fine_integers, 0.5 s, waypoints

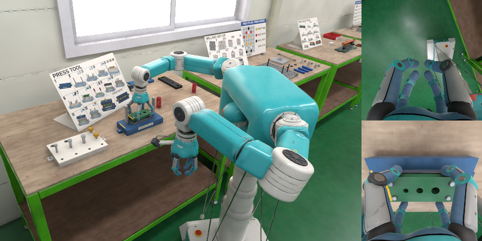R 491 -305 68, 0 0 -100, -96 27 0, 92, tips 0 -54 123, 53 0 123, 0 52 123, -52 0 123. L 401 291 215, 1 0 -100, 65 -76 1, 19, tips 0 16 123, 16 0 123, 0 -16 123, -16 0 123. Base. Camera 573 925 801, -20 -83 -53, -98 19 7
49061,-30512,6820,-18945,24996,1,9190,0,-5374,12304,5297,0,12344,0,5156,12326,-5155,0,12336,40143,29096,21463,29403,10936,97,1858,0,1585,12309,1609,0,12319,0,-1613,12333,-1565,0,12291,0,0,0

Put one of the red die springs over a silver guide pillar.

49035,-30530,8839,-18945,24998,10,9331,0,-5274,12304,5330,0,12341,0,5427,12304,-5355,0,12337,40157,29095,21470,29402,10934,101,1820,0,1505,12312,1609,0,12314,0,-1607,12329,-1576,0,12288,0,-1,1
